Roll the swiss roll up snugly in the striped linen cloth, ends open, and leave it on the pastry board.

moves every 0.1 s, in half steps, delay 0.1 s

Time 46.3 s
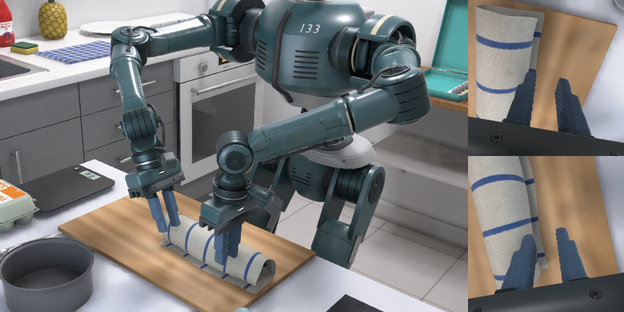C523 R469652514528593475434500425024e440580598 L500654488496600503434500425023e572573493

hold
hold
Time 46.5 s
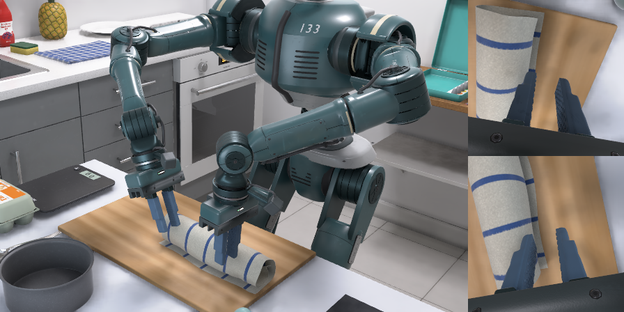C523 R469652514528593475434500425024e440580598 L500654488496600503434500425023e572573493

R497476499 L500476500
R497452504500500500519 L501454502500500500519
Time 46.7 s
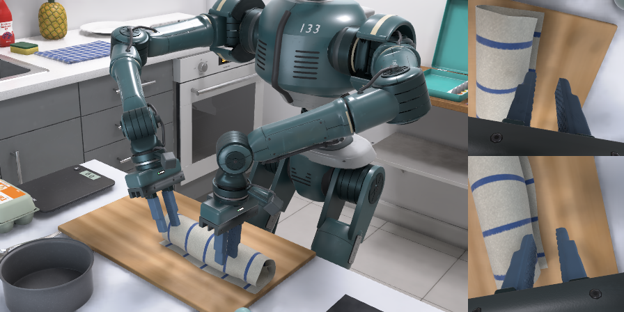C523 R468651514528593475434500425024e440579598 L500653488496600503434500425023e572572493

R502440521 L512442510
R510446540500500500540e478452532 L526446520500500500540
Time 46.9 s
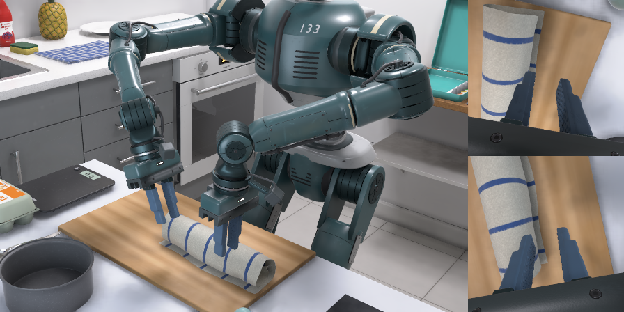C523 R468646515528593475434500425030e439578599 L500648488496600503434500425029e573571493

R510448554e473452543 L538448530500500500532e545464499
R510450562500500500540 L543448536500500500540
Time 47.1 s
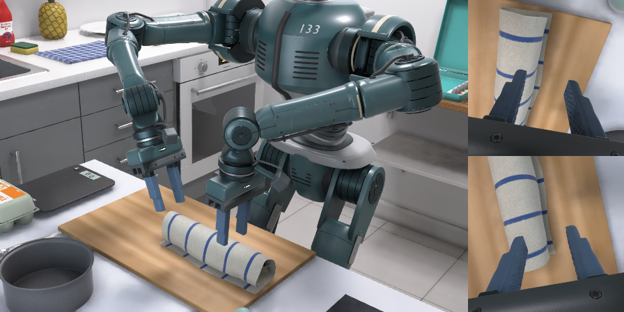C523 R470639521528593475433500425053e435570604 L505641491496600503434500425052e579566493

R509450565502500499537 L544448538500500500538
R509454561 L541452535
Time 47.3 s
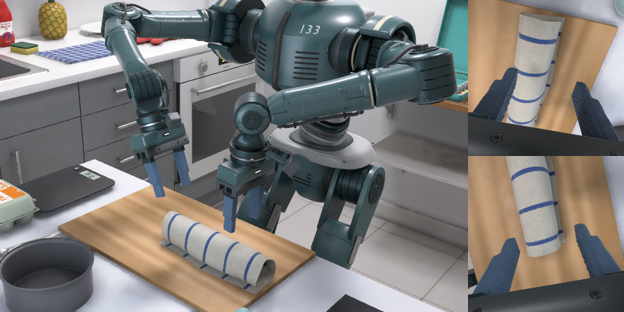C523 R471635526528593474433499425066e434568607 L508637494496600503434499425065e582564493

R508470537 L527470522
R503490514
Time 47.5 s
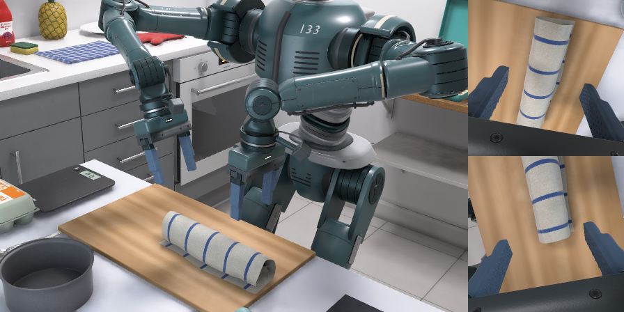C523 R472630532528593475433500425084e431565613 L512632498495600503434499425083e587562493

hold
hold
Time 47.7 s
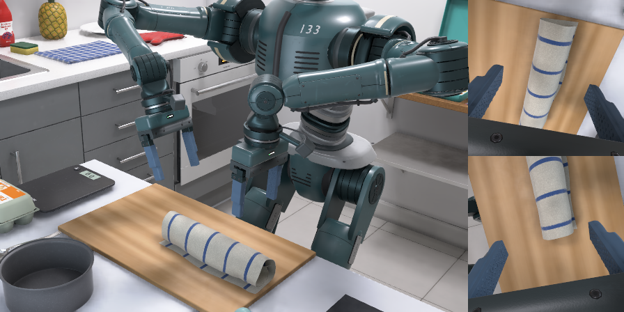C523 R472630533528593475433500425090e431564614 L513631498496600503434499425090e589561494

R514524493500498500477 L499526507502500499475
R528546488500498500460 L499550512502500499460
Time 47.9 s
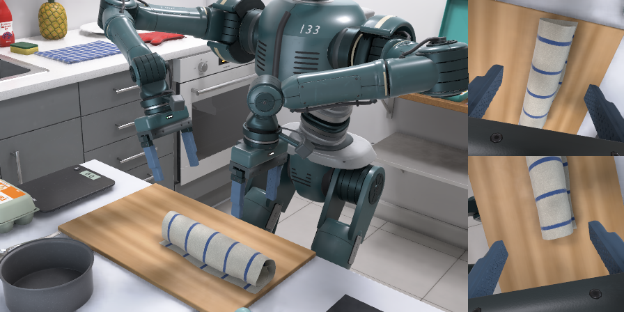C523 R472630533528593475433500425090e431564614 L513632498496600503434499425089e588561494

R535560484500500500460 L499564512500500500460
R532556483498502501460 L499560512500500500460
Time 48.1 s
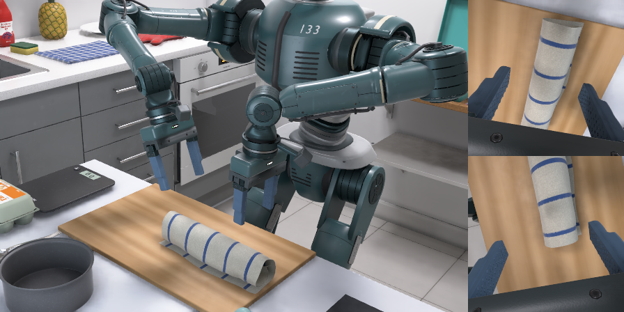C523 R475636531528593476434500425090e432566612 L513638500496600504434500425071e587563493

R529554487 L499556512500500500460
R524552490 L499552507500500500460e486514498
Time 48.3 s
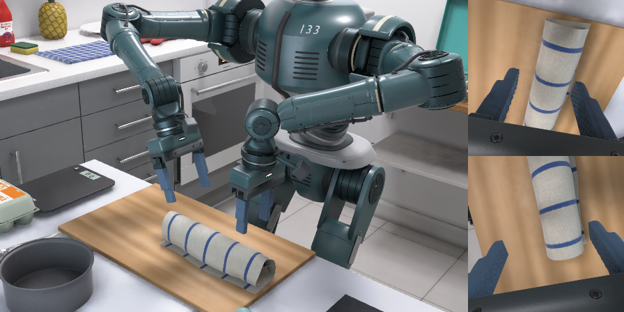C523 R479642529528593475434500425090e433569608 L513644501496600504434500425053e586566493

R514544493500500500460 L500542504500500500466e490514498
R504536495500500500460 L498530501e493510499
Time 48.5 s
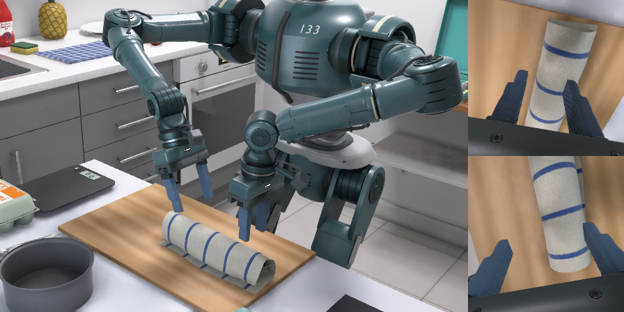C523 R481647528528593475434500425074e435572606 L513650502496600504434500425035e585568492

R500528500499500498460 L500524500
R500520500499500498460 L500518500
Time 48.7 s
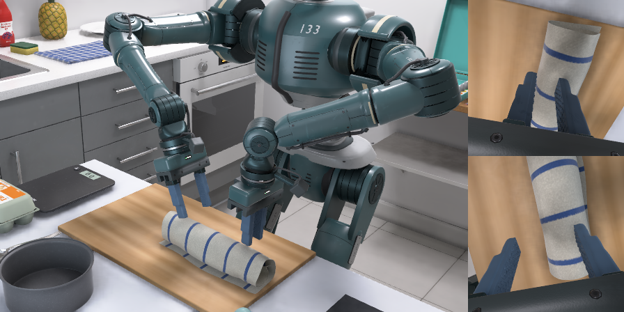C523 R481652528528593475434500425052e435575604 L512653502496600504434500425015e583570492

R500510500500500500464
hold
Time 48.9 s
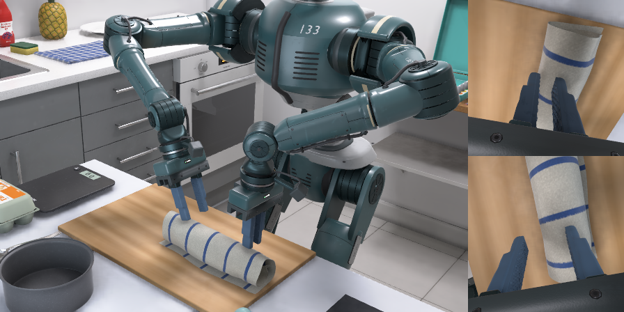C523 R481652528528593475433500425034e435575604 L512654502496600504434500425015e583570492

R501504502
hold
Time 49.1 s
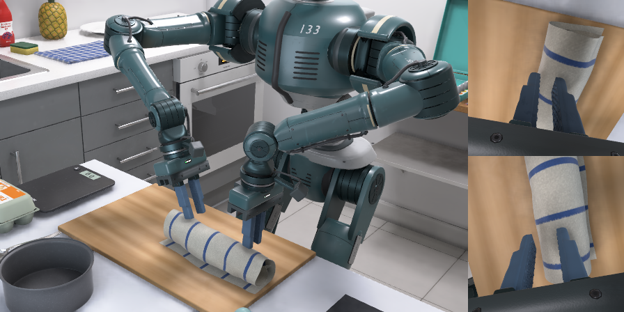C523 R481652528528593475434499425016e435575604 L512654502496600504434500425015e583570492

hold
hold
R490502489 L489502488
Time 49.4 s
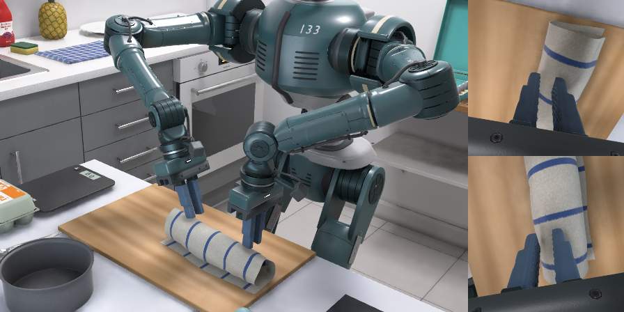C523 R481652528528593474434499425016e435575604 L513654502496600504434500425015e583570492

R479502477 L478500475
R474502471 L473500469
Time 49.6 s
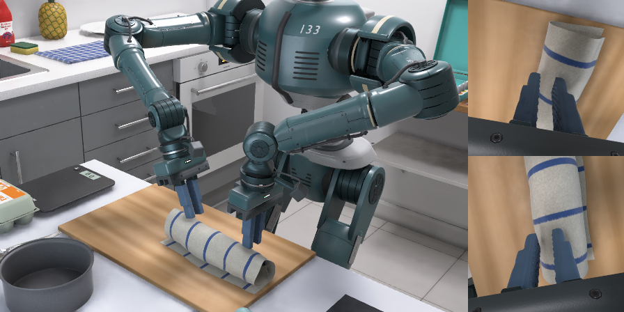C523 R480652527528593475434499425016e435576604 L512654501496600504434500425015e583570492

R474502471e508504489 L473502469
R475504470 L474504471
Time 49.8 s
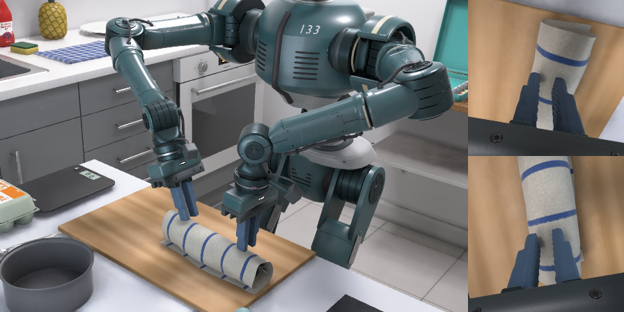C523 R478652524528593475434500425016e436577603 L509654498496600504434500425015e580571492

R476504472500500500497 L475504473
R485504483500500500509 L485504483
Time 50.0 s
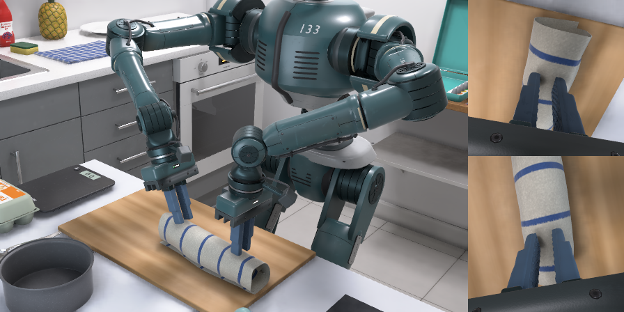C523 R475652521528593475434500425016e437577601 L506654495496600504434500425015e578571493

hold
hold
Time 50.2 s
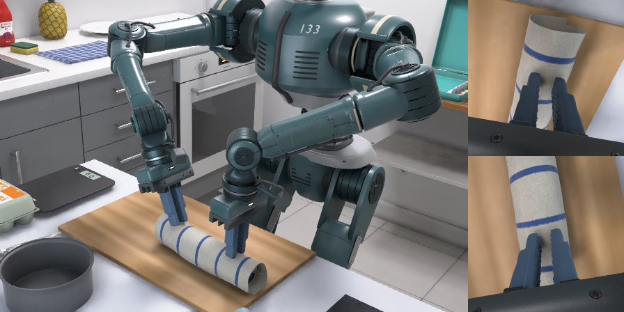C523 R473652519528593475434500425015e438578600 L504654493496600504434500425015e576572493

R500504500
hold
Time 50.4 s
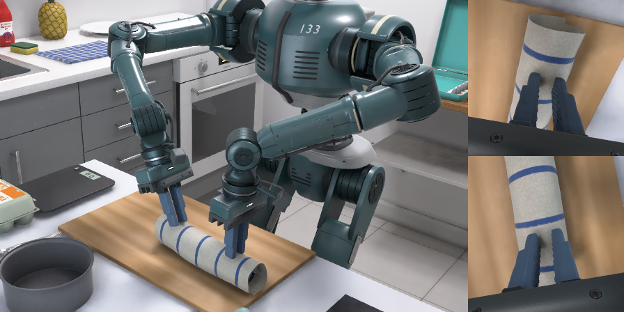C523 R473652519528593475434500425015e438578600 L504654493496600504434500425015e576572493

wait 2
R500480500 L502480499
R500456504500500500522 L503458501500500500521
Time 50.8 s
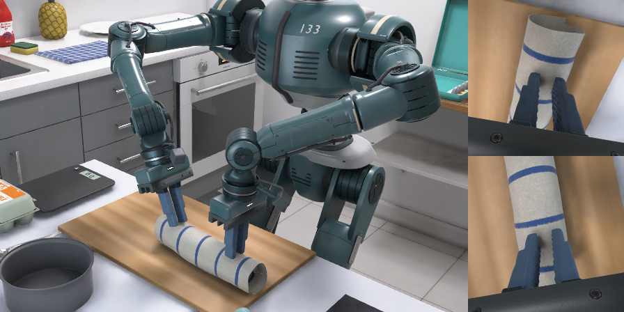C523 R473652519528593475434500425015e438578600 L504654493496600503434500425015e576572493

R502442521 L512442510
R506446542500500500540 L525444523500500500540
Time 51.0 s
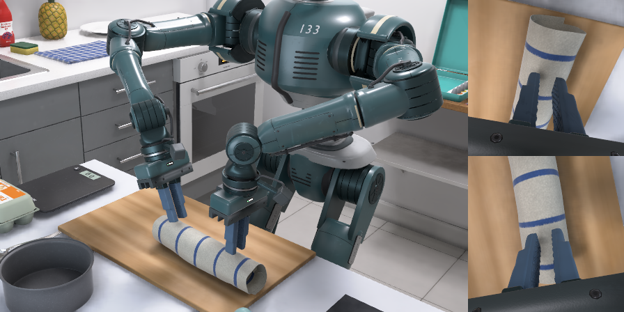C523 R473647519528593475434500425020e436574602 L505649493496600503434500425024e578569493

R508448554500500500539 L536446531500500500534
R511448560500500500540 L543450534500500500540
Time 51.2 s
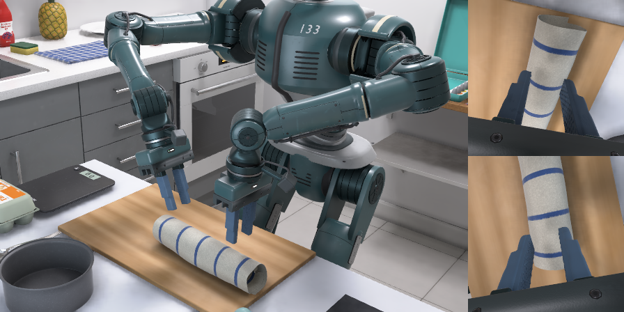C523 R473642523528593475434500425033e435572605 L507644495496600503434500425038e581567493

R511450564500500500540 L546450537500500500540
R512454562502500499539 L543452536500500500534
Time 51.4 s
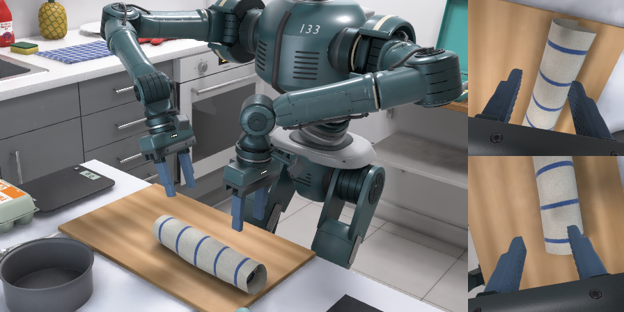C523 R475637529528593475433500425051e432568610 L511639498496600503434500425056e586564493

R507472539 L525470523e525480505
L508490507
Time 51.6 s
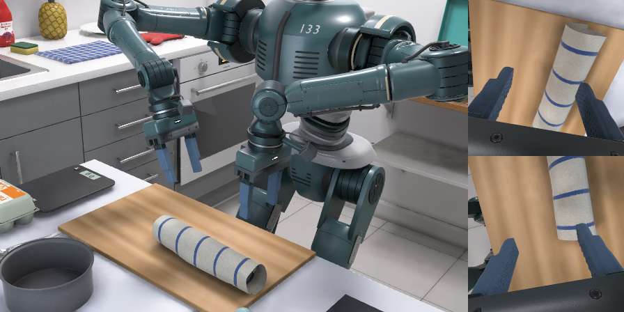C523 R476632536528593474433500425069e430564616 L516633502496600503434499425074e591562493

R498500501
R499500498
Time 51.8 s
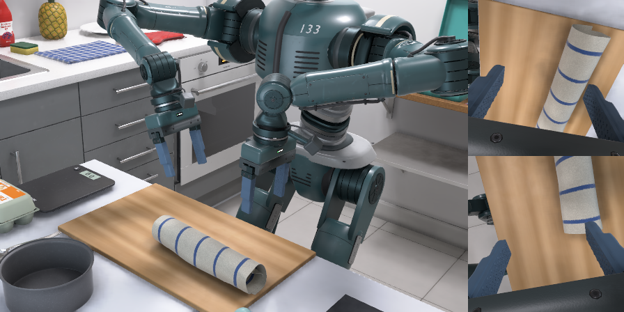C523 R476630538528593475433500425087e430564617 L517632503496600503434499425090e592561494

hold
hold
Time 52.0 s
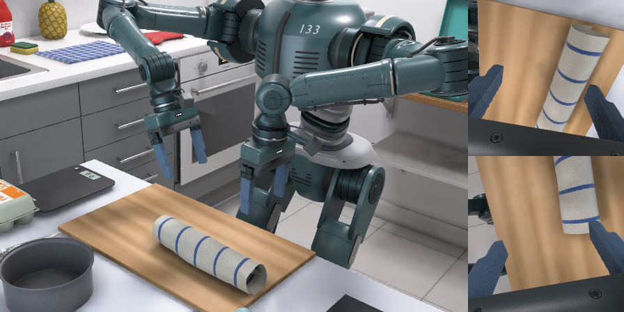C523 R476630538528593475433500425090e430564617 L517632503496600503434500425090e592561494

hold
L500500500
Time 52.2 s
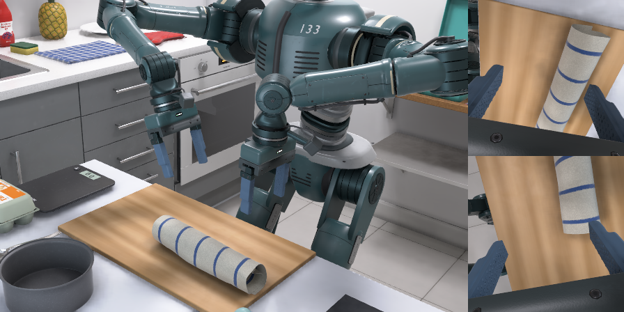C523 R476630538528593475433500425090e430564617 L517632503496600503434500425090e592561494

hold
hold
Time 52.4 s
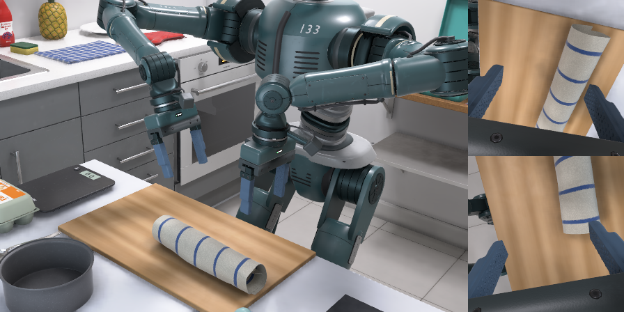C523 R476630538528593475433500425090e430564617 L517632503496600503434500425090e592561494

hold
hold
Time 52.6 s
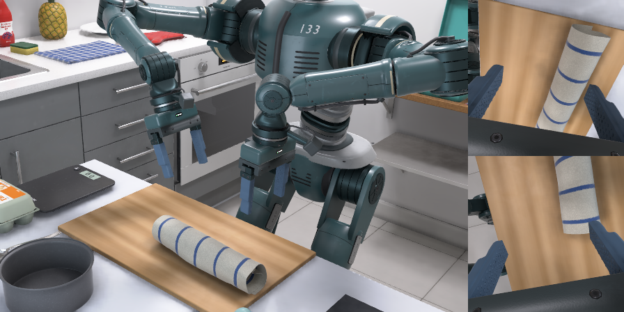C523 R476630538528593475433500425090e430564617 L517632503496600503434500425090e592561494

hold
hold
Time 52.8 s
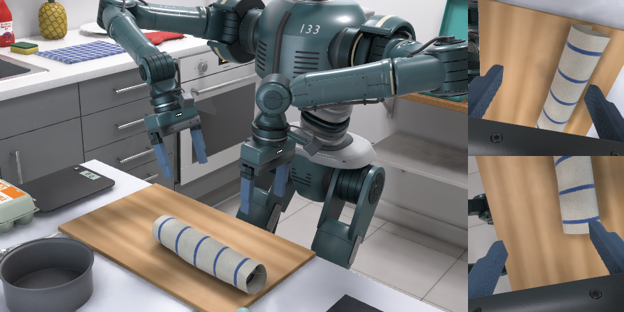C523 R476630538528593475433500425090e430564617 L517632503496600503434500425090e592561494

done
